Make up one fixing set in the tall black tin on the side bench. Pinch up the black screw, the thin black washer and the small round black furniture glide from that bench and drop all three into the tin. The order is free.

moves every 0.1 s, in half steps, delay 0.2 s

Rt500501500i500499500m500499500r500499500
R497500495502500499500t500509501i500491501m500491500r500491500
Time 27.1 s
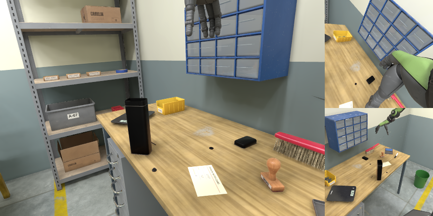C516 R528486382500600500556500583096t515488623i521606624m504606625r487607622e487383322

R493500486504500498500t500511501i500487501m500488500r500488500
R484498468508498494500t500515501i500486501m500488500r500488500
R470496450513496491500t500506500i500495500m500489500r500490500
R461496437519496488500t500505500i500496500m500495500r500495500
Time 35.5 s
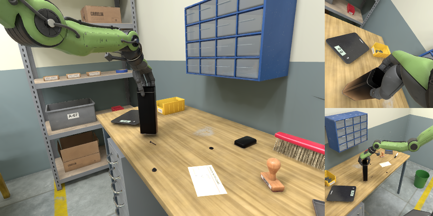C516 R482534444515599497521500598038t516517624i521570626m504570626r487571622e438478356

R502514508
R500512504
R501506502
hold
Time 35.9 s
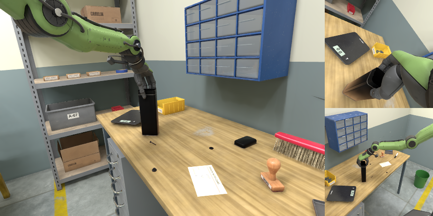C516 R483538447515599497520500598037t516517624i521570626m504570626r487571621e440473361

R499500498
hold
hold
R500502500t499512498i499493498m500496498r500499500
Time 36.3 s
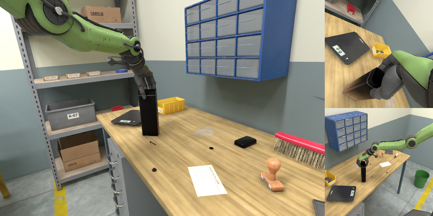C516 R483538447515599497520500598037t516517624i521570626m504570626r487571621e441472361

Rt500504500i500498500m500499500
Rt500499500i500501500m500501500r500501500
R500500500t500498500i500502500m500502500r500502500
Rt500497500i500504500m500504500r500504500
Rt500496500i500504500m500505500r500505500
Rt500490500i500514500m500514500r500513500
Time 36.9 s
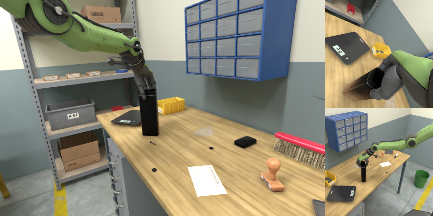C516 R483538447515599497520500598041t516515624i521571626m504571625r487572622e441472361

Rt500490500i500515500m500514500r500514500
Rt500494500
hold
hold
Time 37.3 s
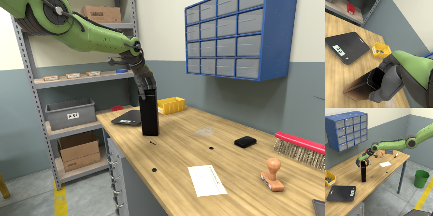C516 R483538447515599497520500598062t515507625i521584626m504584626r487584622e441472361

Rt500501500
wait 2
R500494500
R500484500
R500468500
R500452500500498500500
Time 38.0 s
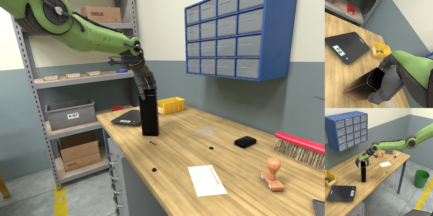C516 R483537447515599497520500598068t515505624i521588626m504588625r487588622e440473361

R500438500
R500434500
R500450500
R498468501
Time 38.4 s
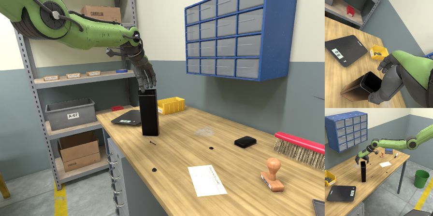C516 R483527447515599497520500598068t515505624i521588626m504588625r487588622e439475360

R498486501
R500496500
hold
hold
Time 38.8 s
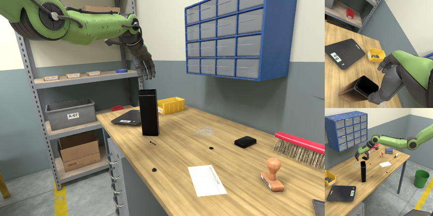C516 R483521447515599497519500598068t515505624i521588626m504588625r487588622e439475360

Rt500499500i500501500m500499500
Rt500496500i499505500m500488496r500493499
Rt500490500i497511500m501466480r501472490
Rt500485499i495514498m502460462r502454467
Rt500487499i495511498m502471459r503461453
Rr502481461
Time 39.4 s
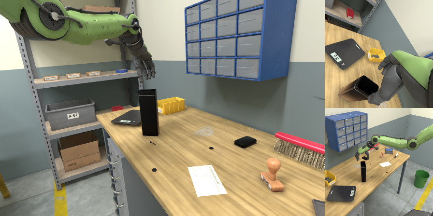C516 R483521447515599497519500598067t515501625i520594626m504572620r487578619e439475360

Rt500497499r501496480
Rm500499494r500499493
Rm500500495r500500495
R501498497t500512501i500493501r500501496
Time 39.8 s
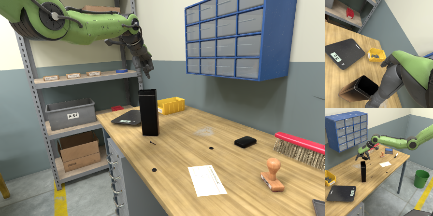C516 R483521447515599497519500598071t515489623i515605624m506544579r490539572e439475360

R503496492501502502500t500516500i500489501r500501497
R506492481502508504500t500515497i500487501
R512486470501514506500t500512491i500487492
R516480456502520508500t500513484i500487486
